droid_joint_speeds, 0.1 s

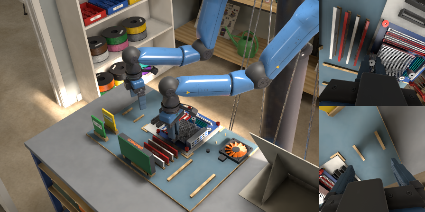R joints 22 8 101 0 -109 -2, 449 -368 83, 0 0 -100, -34 -94 0, 94. L joints -38 30 68 0 -98 -42, 499 -109 79, -1 0 -100, -98 -18 0, 16. Torso joints 790. Base. Camera 1231 686 1088, -51 -59 -63, -71 70 -9

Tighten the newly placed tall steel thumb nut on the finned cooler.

[0.00, 0.00, 0.00, 0.00, 0.00, 0.00, 0.00, 0.00, 0.00, 0.00, 0.00, 0.00, 0.00, 0.67, 0.000, 0.000, 0.000, 0.00]
